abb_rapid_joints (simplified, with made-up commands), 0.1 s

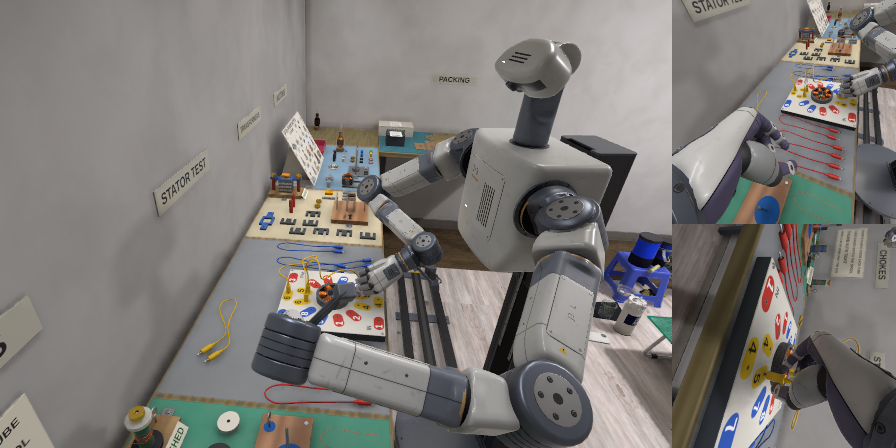R joints 50 30 -109 132 -19 -101 36, 382 -85 55, 58 -50 -64, 64 76 0, 7, tips 15 31 125, 15 62 126, 7 44 73, -10 40 65, -22 40 59. L joints 58 53 -43 76 112 -93 -30, 527 294 227, -43 -25 -87, -51 86 0, 8, tips 15 -30 125, 15 -63 125, 6 -43 74, -10 -40 66, -22 -39 60. Torso joints 718. Base. Camera 550 777 744, -9 -87 -48, -100 9 3
T_ROB_R: MoveAbsJ [50.3,30.4,-108.6,132.1,-19.0,-101.1,36.1], v10, fine, tool0;
T_ROB_R: g_MoveTo 6.9;
T_ROB_R: Set_thumb [15.1,31.4,124.6];
T_ROB_R: Set_index [15.4,62.4,125.6];
T_ROB_R: Set_middle [6.6,44.3,72.9];
T_ROB_R: Set_ring [-9.6,40.4,65.2];
T_ROB_R: Set_little [-21.9,39.8,58.7];
T_ROB_L: MoveAbsJ [58.2,53.2,-43.3,76.2,112.2,-93.2,-29.8], v10, fine, tool0;
T_ROB_L: g_MoveTo 7.9;
T_ROB_L: Set_thumb [14.7,-30.3,124.7];
T_ROB_L: Set_index [15.2,-62.9,125.4];
T_ROB_L: Set_middle [6.5,-43.5,74.1];
T_ROB_L: Set_ring [-9.8,-40.2,66.1];
T_ROB_L: Set_little [-21.6,-39.2,59.7];
Set_torso [718.2];
Set_base [0.0,0.0,0.0];

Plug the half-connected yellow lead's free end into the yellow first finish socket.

T_ROB_R: MoveAbsJ [50.2,30.5,-108.6,132.2,-19.1,-101.2,36.1], v10, fine, tool0;
T_ROB_R: g_MoveTo 0.0;
T_ROB_R: Set_thumb [15.2,37.3,124.6];
T_ROB_R: Set_index [16.4,57.4,125.6];
T_ROB_R: Set_middle [6.6,43.2,73.8];
T_ROB_R: Set_ring [-9.7,40.1,65.7];
T_ROB_R: Set_little [-20.7,38.8,59.7];
T_ROB_L: g_MoveTo 8.3;
T_ROB_L: Set_thumb [15.4,-30.2,124.9];
T_ROB_L: Set_index [15.2,-63.9,125.7];
T_ROB_L: Set_middle [6.4,-43.5,74.5];
T_ROB_L: Set_ring [-9.9,-40.7,65.7];
T_ROB_L: Set_little [-20.9,-39.2,59.5];
Set_base [-0.1,-0.1,0.0];
